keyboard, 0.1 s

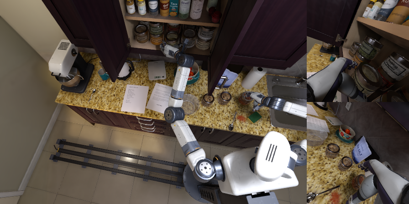R 620 1136 498, 0 100 0, -29 0 96, 96, tips 15 -12 123, 21 106 124, 4 106 125, -13 107 122, -28 104 102. L 68 838 803, 17 42 89, 98 0 -19, 96, tips 15 12 123, 21 -106 124, 4 -106 125, -13 -107 122, -28 -104 102. Base. Camera 1389, -6 91 42, 100 6 0

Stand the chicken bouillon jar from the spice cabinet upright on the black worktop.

L> d1 f1 w7
